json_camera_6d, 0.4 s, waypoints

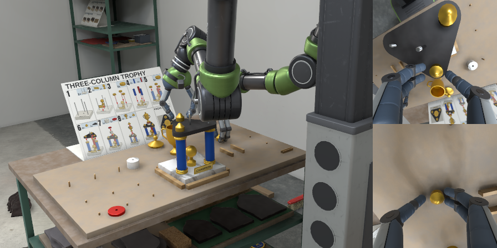R 125 45 1727, 4 95 31, 42 27 -87, 36, tips 0 -27 145, 12 26 147, -12 26 147. L -19 -33 1448, 9 94 33, -99 11 -5, 38, tips 0 29 146, 12 -26 147, -12 -26 147. Base. Camera 638, -4 -95 -32
{"right": {"position": [0.125, 0.045, 1.727], "rotation": [0.908, -0.163, 0.385, 0.417, 0.270, -0.868], "gripper": 0.036, "thumb": [0.000, -0.027, 0.145], "index": [0.012, 0.026, 0.147], "middle": [-0.012, 0.026, 0.147]}, "left": {"position": [-0.019, -0.033, 1.448], "rotation": [0.084, 0.318, -0.944, -0.992, 0.112, -0.051], "gripper": 0.038, "thumb": [0.000, 0.029, 0.146], "index": [0.012, -0.026, 0.147], "middle": [-0.012, -0.026, 0.147]}, "base": [0.000, 0.000, 0.000]}

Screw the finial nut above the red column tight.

{"right": {"position": [0.126, 0.045, 1.725], "rotation": [0.908, -0.164, 0.385, 0.417, 0.271, -0.867], "gripper": 0.036, "thumb": [0.000, -0.027, 0.146], "index": [0.012, 0.026, 0.147], "middle": [-0.012, 0.026, 0.147]}, "left": {"position": [-0.018, -0.033, 1.447], "rotation": [0.084, 0.317, -0.945, -0.992, 0.112, -0.051], "gripper": 0.037, "thumb": [0.000, 0.028, 0.146], "index": [0.012, -0.027, 0.147], "middle": [-0.012, -0.026, 0.147]}, "base": [0.000, 0.000, 0.000]}
